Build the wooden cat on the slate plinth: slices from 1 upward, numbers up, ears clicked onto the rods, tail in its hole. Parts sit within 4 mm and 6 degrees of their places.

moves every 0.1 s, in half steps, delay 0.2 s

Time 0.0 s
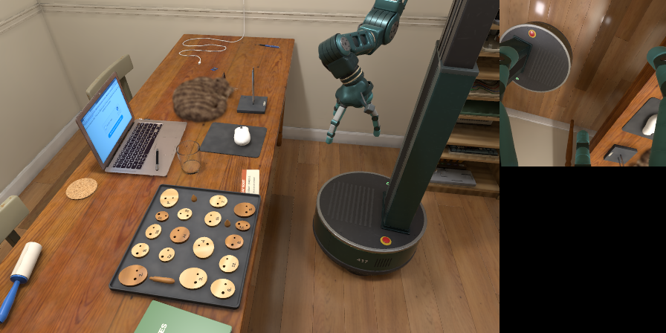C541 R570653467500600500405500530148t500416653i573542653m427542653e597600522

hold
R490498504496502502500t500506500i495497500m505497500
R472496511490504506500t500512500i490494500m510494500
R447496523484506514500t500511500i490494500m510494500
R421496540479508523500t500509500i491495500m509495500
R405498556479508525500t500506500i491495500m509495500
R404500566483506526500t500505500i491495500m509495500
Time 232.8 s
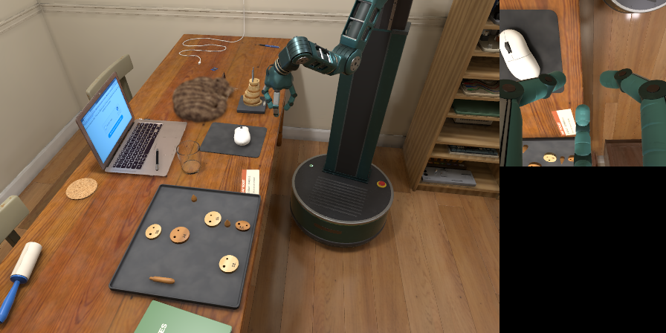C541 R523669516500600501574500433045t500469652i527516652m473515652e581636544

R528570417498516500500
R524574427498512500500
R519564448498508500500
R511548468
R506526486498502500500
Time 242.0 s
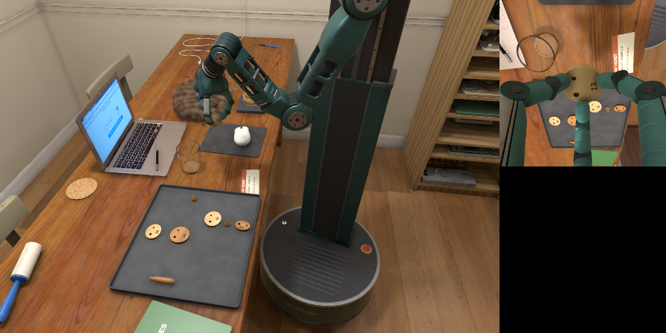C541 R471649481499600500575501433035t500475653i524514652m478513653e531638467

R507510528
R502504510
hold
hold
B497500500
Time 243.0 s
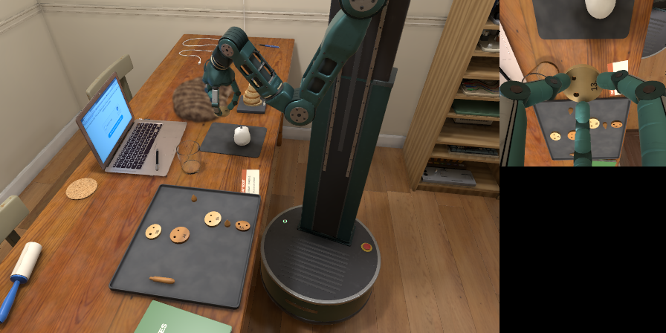C541 R475652497500600501574500433035t500475653i524514652m478513653e536639476

B439500499
B434500498
B430500498
B429500498
B429500498
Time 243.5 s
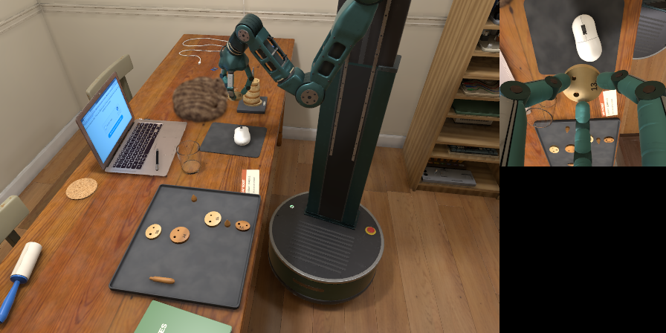C541 R487652523500600500574500432035t500475653i524514652m478513653e547639501

B432500498
R500500498 B436500498
B443500498
B452500499
B462500499
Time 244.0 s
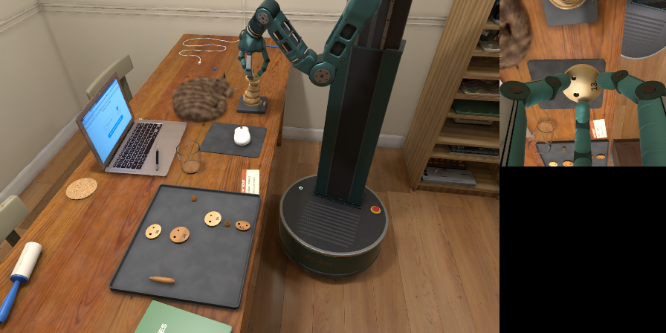C541 R501652556500600500573500432035t500475653i524514652m478513653e561639533

B473500500
B484500500
hold
hold
hold
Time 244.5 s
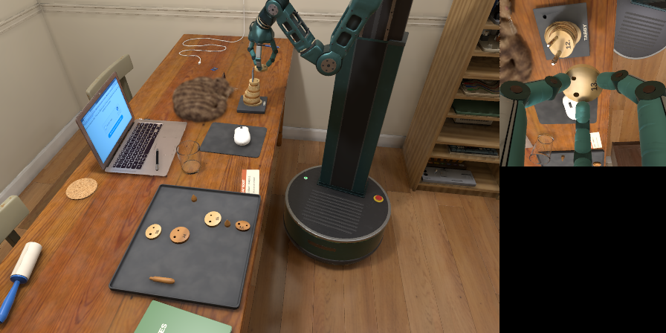C541 R509652573500600500573500432035t500475653i524514652m478513653e569639550

hold
hold
hold
hold
hold
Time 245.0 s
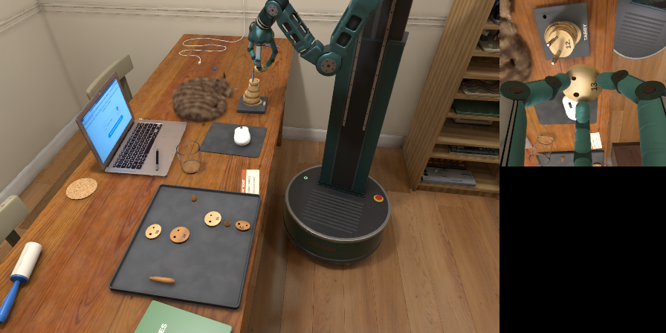C541 R508652572500600500573500432035t500475653i524514652m478513653e569639550

R486502520
R473504541500502500500
R469510549
R473516541500502500500
R485514524
